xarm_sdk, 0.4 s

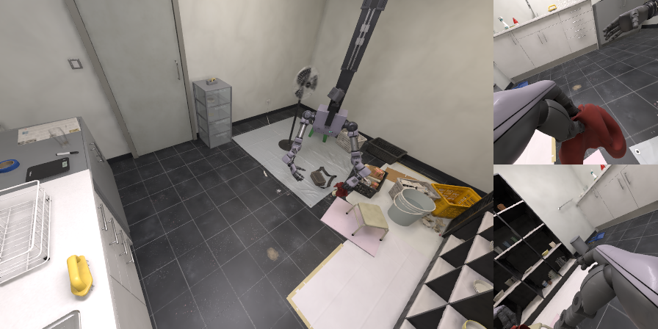R 639 -56 570, -6 97 -25, 100 6 0, 96, tips 15 -12 123, 26 105 124, 5 106 125, -16 106 122, -40 102 103. L 540 312 504, -8 -28 -96, -90 43 -5, 1, tips 16 -37 125, 21 -54 127, 5 -52 126, -11 -47 122, -28 -49 110. Base. Camera 2016 -52 1747, -69 -29 -66, -43 90 6
right.set_servo_cartesian([638.5, -55.6, 569.8, -179.3, -75.4, 92.9])
right.set_gripper_position(850)
right.move_thumb(15.0, -12.1, 123.1)
right.move_index(25.9, 105.4, 124.4)
right.move_middle(5.0, 106.3, 125.3)
right.move_ring(-16.1, 106.2, 121.7)
right.move_little(-39.7, 102.0, 103.2)
left.set_servo_cartesian([539.9, 312.3, 503.7, -177.1, -16.5, -116.3])
left.set_gripper_position(8)
left.move_thumb(15.6, -37.0, 124.7)
left.move_index(21.0, -54.1, 126.7)
left.move_middle(5.0, -51.8, 126.1)
left.move_ring(-10.8, -47.2, 122.1)
left.move_little(-28.4, -48.6, 109.5)
base.move(0.0, 0.0, 0.0)

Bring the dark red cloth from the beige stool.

right.set_servo_cartesian([638.4, -55.8, 569.8, -179.2, -75.4, 92.8])
left.set_servo_cartesian([536.2, 253.9, 549.9, -170.7, -13.1, -134.0])
left.set_gripper_position(0)
left.move_thumb(20.9, -75.8, 103.7)
left.move_index(18.9, -29.1, 114.8)
left.move_middle(5.0, -40.6, 119.8)
left.move_ring(-10.3, -47.1, 122.0)
left.move_little(-28.6, -48.8, 109.5)
base.move(-0.1, 0.0, 0.0)
